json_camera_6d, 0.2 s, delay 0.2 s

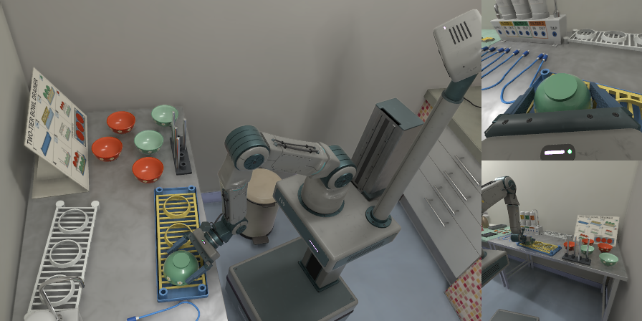R -195 335 1305, -78 61 -10, -57 -64 51, 110. Base. Camera 2047, 11 -68 -72
{"arm": {"position": [-0.195, 0.335, 1.305], "rotation": [-0.252, -0.460, -0.851, -0.570, -0.641, 0.515], "gripper": 0.110}, "base": [0.000, 0.000, 0.000]}

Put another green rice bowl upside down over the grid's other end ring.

{"arm": {"position": [-0.192, 0.309, 1.280], "rotation": [-0.255, -0.454, -0.854, -0.565, -0.646, 0.512], "gripper": 0.110}, "base": [0.000, 0.000, 0.000]}
